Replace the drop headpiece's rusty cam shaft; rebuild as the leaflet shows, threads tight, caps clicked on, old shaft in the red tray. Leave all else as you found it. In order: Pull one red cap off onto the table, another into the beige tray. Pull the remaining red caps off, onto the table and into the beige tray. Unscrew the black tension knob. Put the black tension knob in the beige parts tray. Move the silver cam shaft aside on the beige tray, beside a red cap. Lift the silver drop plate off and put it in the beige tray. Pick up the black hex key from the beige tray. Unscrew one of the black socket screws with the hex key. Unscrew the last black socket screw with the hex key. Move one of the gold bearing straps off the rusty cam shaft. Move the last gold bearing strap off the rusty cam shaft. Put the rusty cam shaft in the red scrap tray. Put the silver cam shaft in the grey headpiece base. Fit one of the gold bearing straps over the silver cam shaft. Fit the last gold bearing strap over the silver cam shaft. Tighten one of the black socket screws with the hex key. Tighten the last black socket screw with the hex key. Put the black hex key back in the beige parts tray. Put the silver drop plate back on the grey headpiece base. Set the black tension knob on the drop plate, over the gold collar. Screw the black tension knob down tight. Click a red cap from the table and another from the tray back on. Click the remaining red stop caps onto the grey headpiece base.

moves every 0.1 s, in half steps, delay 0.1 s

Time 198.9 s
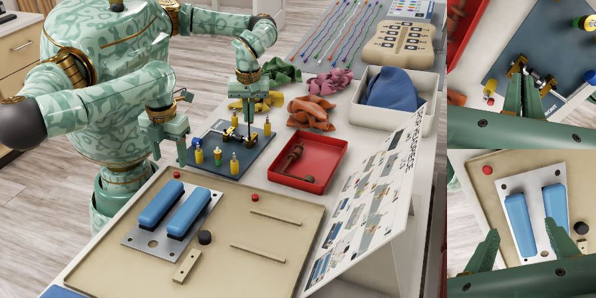C535 R458650459500600500590500456064e406588409 L510655512500600500401500511005e525613582

hold
hold
L500500500500498500500
L500494500
L499492497
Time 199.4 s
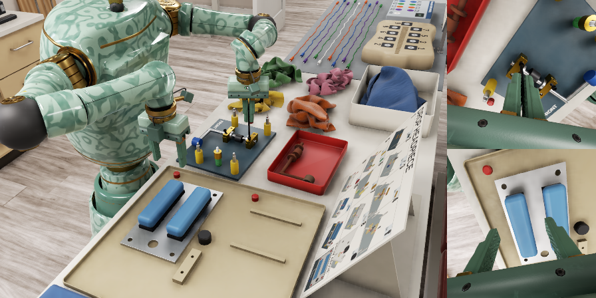C535 R459650459500600500590500456064e406588409 L511655512500600500401500510005e525612582

L499492495
L499496495
hold
hold
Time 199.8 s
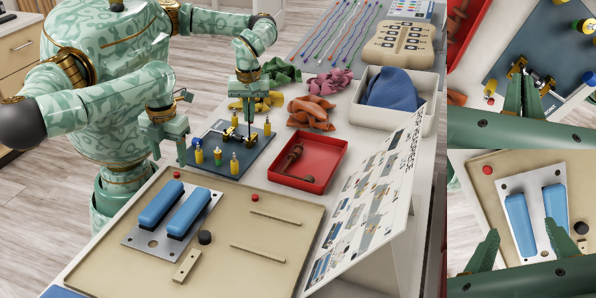C535 R459650459500600500590500456064e406588409 L511654511500600500401500510005e525612581

hold
L497500505500512500500
L498502508500522500500
L499504506500516500500
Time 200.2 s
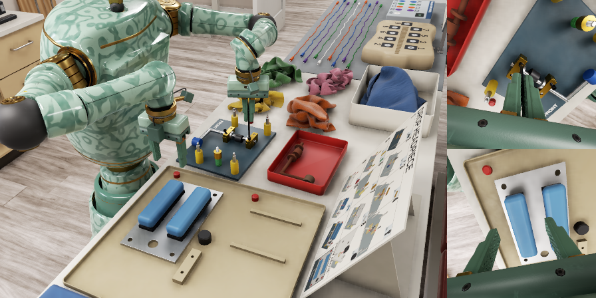C535 R459650459500600500590500456064e406588409 L510654512500600500402500518005e525611582

L499506502
L500508500
L500508500
hold
